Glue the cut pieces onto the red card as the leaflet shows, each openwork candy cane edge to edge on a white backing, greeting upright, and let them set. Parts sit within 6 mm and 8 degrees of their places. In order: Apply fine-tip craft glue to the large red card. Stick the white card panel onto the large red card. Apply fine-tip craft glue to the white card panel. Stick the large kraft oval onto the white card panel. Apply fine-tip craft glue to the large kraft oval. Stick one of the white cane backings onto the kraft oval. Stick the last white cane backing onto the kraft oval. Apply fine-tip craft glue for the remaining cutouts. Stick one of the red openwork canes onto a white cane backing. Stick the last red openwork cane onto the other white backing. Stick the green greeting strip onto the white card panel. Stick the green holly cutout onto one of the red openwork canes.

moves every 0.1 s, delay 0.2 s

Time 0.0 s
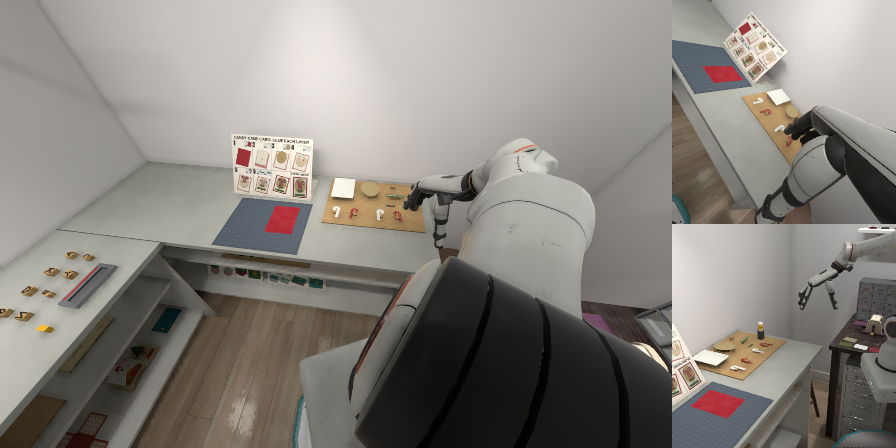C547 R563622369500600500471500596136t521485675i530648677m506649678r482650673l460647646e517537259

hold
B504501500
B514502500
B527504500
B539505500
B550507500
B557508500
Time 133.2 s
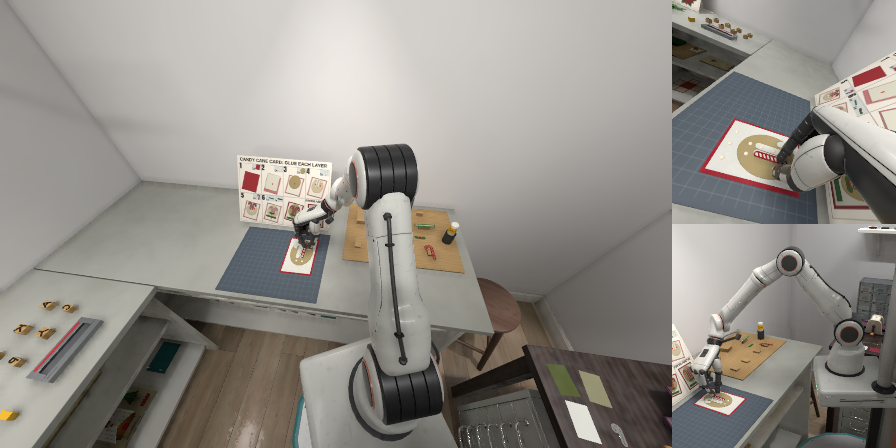C547 R469687400493597478404500529000t521552677i523578678m509563592r485560582l469558574e519558333

Rt500496500i498506501r500499507l500499505
Ri499506501m499502505r500500503
R500500499t500499500m500501502l501500501
R500501499i499505501
Rt500501500
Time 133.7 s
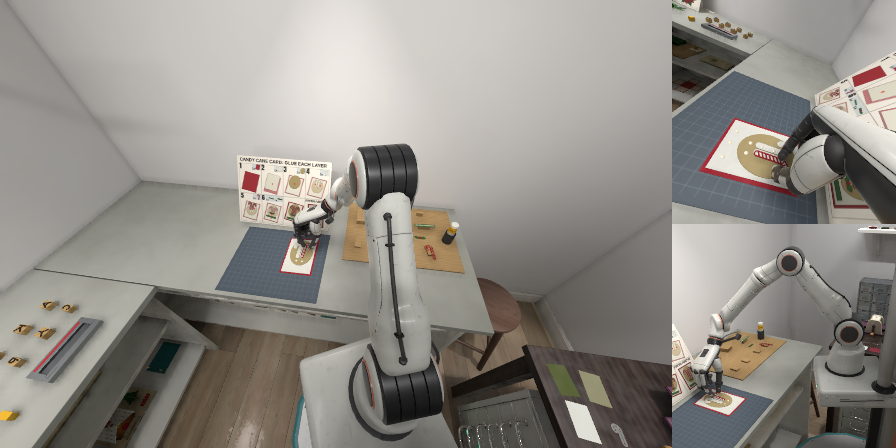C547 R469687400494597479404500529003t521548677i523583677m509562605r485557594l469555585e519558333

Rt500502500
Rt500506499i500499500m500500499r500500499l500500499
Rt501509498i501495499m500500495r500500496l501500496
R500500499t500497500i499503501m500500501r501500500l501500500
R500494498t500495500i499504501m500500502r500500502l500500501
R502487498t500494500i499505501
R510477499t500498500
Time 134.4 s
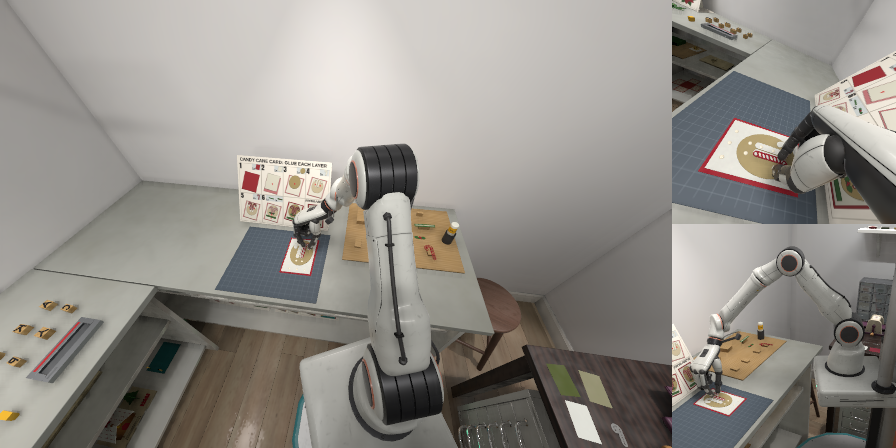C547 R469687401493597479404500529000t522551676i523582677m509562602r486557591l470555582e519558333

R522472499500499500500i500501500
R540472498500498500500i500499500
R555475498500496500500
R564480498499496500500
R567485498498496500500
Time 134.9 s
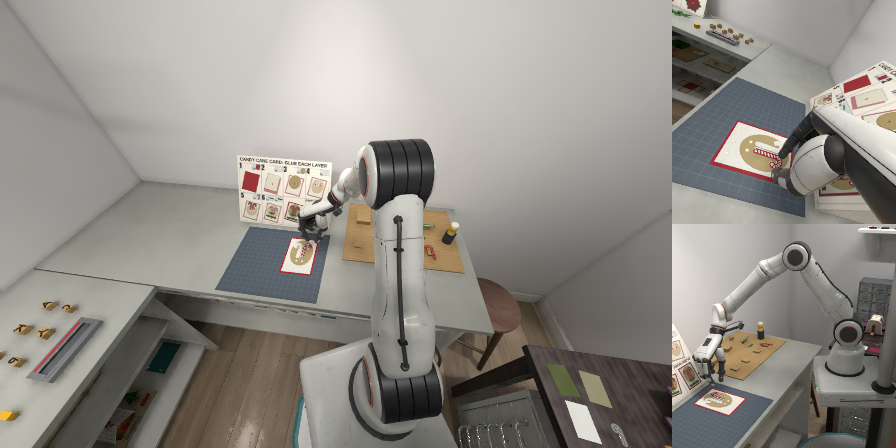C547 R478676400494598480404500528006t521547676i522586678m509562605r486557594l469555584e524552327

R568490498498496499500
R568493498499496499500
R567495497499496499500
R569496497498495499500
R569498497498495499500
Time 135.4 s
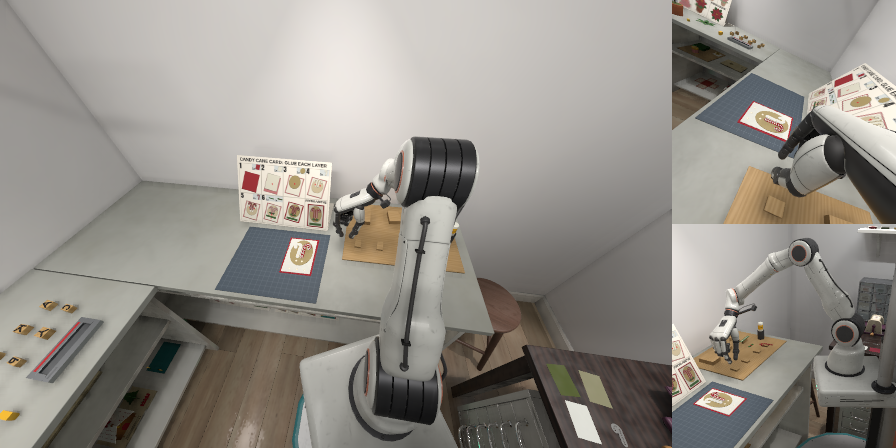C547 R509669399494598480402499522006t521547676i522586678m509562605r486557594l469555584e537551325

R569500497499496499500
R568503497499496499500
R568505497498496498500
R568507498498496498500
R568509497499496499500
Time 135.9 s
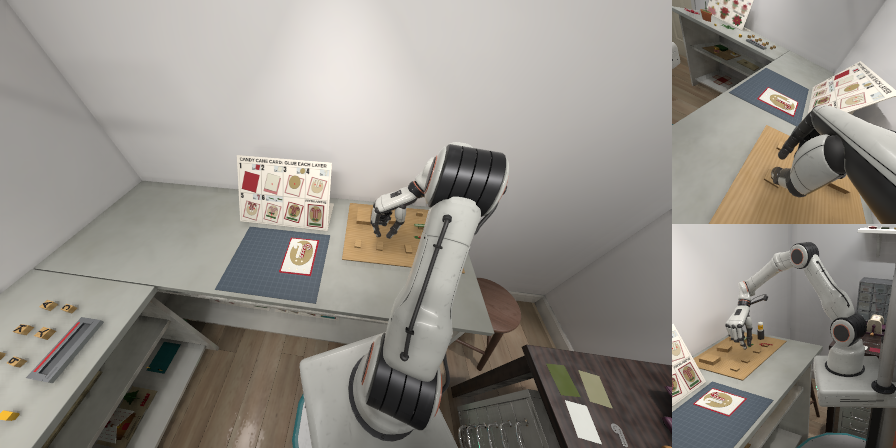C547 R546667398495598479401498515006t521547676i522586678m509562605r486557594l469555584e551557328

R564513497499496499500
R561517497500496498500
R549521498500496498500
R535522498
R520519498
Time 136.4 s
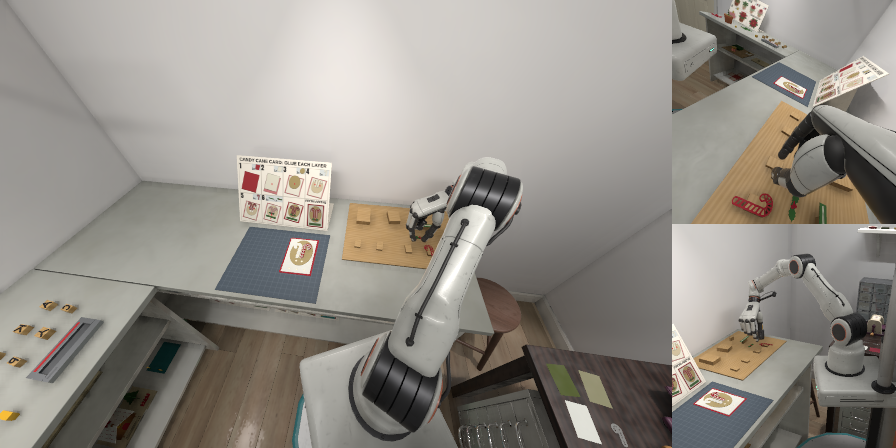C547 R581672397497598478400498508006t521547676i522586678m509562605r486557594l469555584e568572334

R508513498
R502506499500499499500
hold
hold
hold
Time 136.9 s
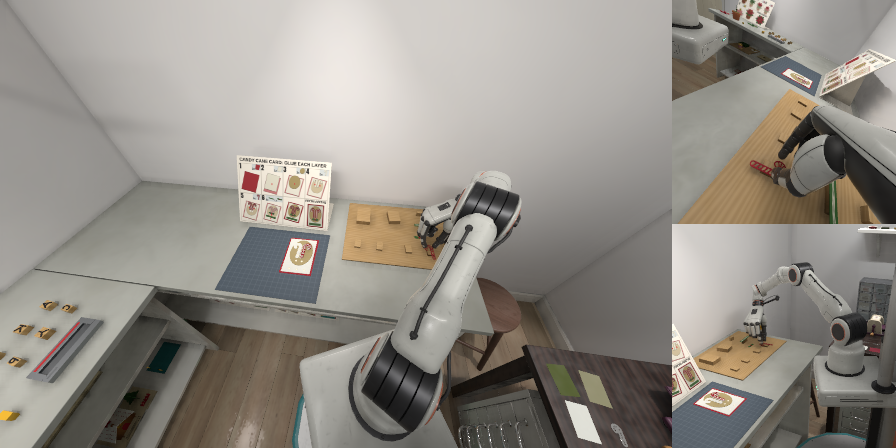C547 R595682397498597478400499505006t521547676i522586678m509562605r486557594l469555584e574582337

hold
hold
R499499499
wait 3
R499502499500500499500t500498500i500502500
R498505499
R498507499
R499506499
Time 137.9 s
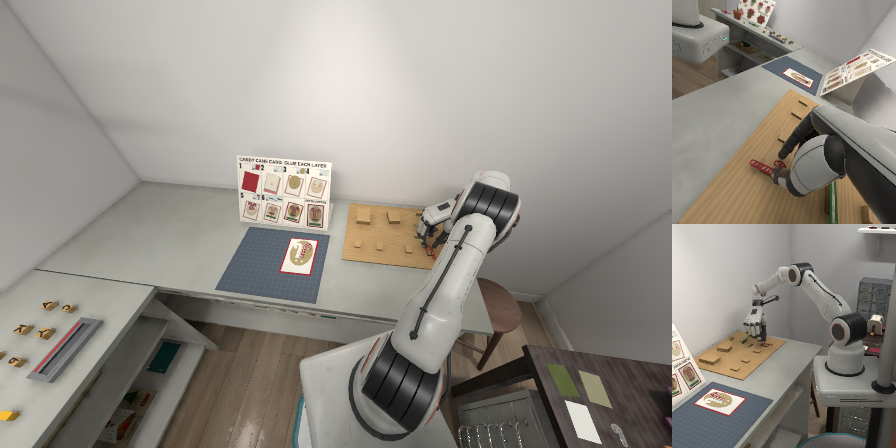C547 R595683397499597478400500505006t521546676i522586678m509562605r486557594l469555584e574581337

hold
hold
hold
hold
Rt500502500i500497500
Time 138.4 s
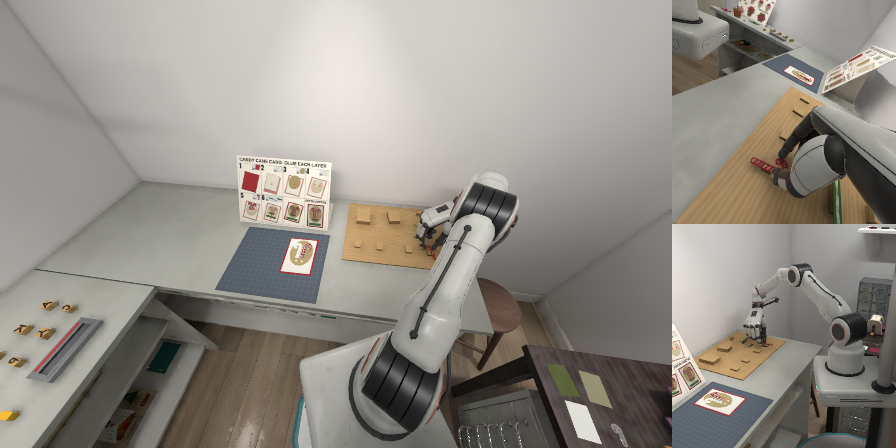C547 R595685397499597478400500505008t522545676i522587678m509562605r486557594l469555584e574582338

Rt500504500i500495500
Rt500504500i500495500
Rt500504500i501494500
Rt500504500i501494500
Rt500501500i501494500
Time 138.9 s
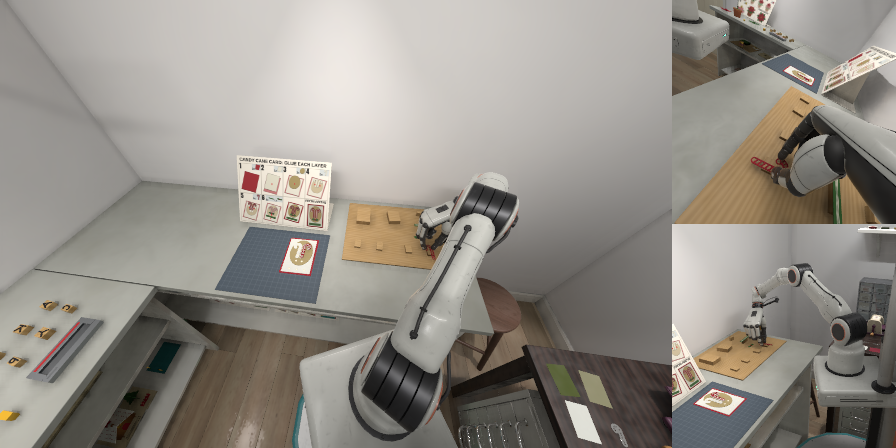C547 R595685397499597478400500505004t522548676i522583678m509562605r486557594l469555584e574582338

Rt499499500i500493500
Rt499503499i500496498r500500499
Rt500507498i501494497m500500497r500500497l501500498
R500499499t501512497i502491496m500499495r500500496l501501496
Rt501510497i502492497r500500496
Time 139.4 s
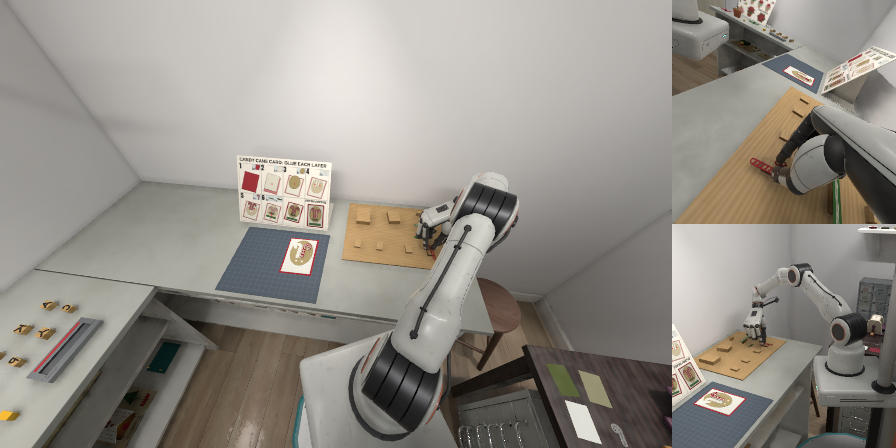C547 R595685397499597478400500505000t522548677i523577679m509562605r486557594l469555584e574582338

R499499499t501507498i501495498m500500495r500500496l501501496
Rt500505499i500496499m500500495r500500496l501501497
Rr500501496l500501497
Rm500501497r500501497l500501497
R499498499r500502498
